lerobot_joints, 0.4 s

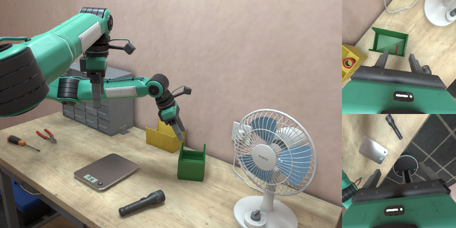R joints 107 10 -86 84 -74 98 -104, 564 49 409, 0 0 -100, 0 -100 0, 110. L joints 67 25 -52 62 49 -76 13, 850 242 193, 46 -7 -89, -23 -97 -4, 60. Torso joints 766. Camera 644 -815 713, 14 91 -38, 99 -13 4
{"right_j1.pos": 107.0, "right_j2.pos": 10.3, "right_j3.pos": -86.4, "right_j4.pos": 84.5, "right_j5.pos": -74.0, "right_j6.pos": 98.0, "right_j7.pos": -104.1, "right_grip.pos": 100, "left_j1.pos": 66.8, "left_j2.pos": 24.6, "left_j3.pos": -51.7, "left_j4.pos": 61.8, "left_j5.pos": 49.0, "left_j6.pos": -76.0, "left_j7.pos": 12.6, "left_grip.pos": 54, "t1.pos": 766.1}

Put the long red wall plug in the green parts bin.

{"right_j1.pos": 107.0, "right_j2.pos": 10.3, "right_j3.pos": -86.4, "right_j4.pos": 84.5, "right_j5.pos": -74.0, "right_j6.pos": 98.0, "right_j7.pos": -104.1, "right_grip.pos": 100, "left_j1.pos": 66.9, "left_j2.pos": 24.3, "left_j3.pos": -51.7, "left_j4.pos": 61.4, "left_j5.pos": 49.0, "left_j6.pos": -75.9, "left_j7.pos": 12.4, "left_grip.pos": 54, "t1.pos": 766.0}
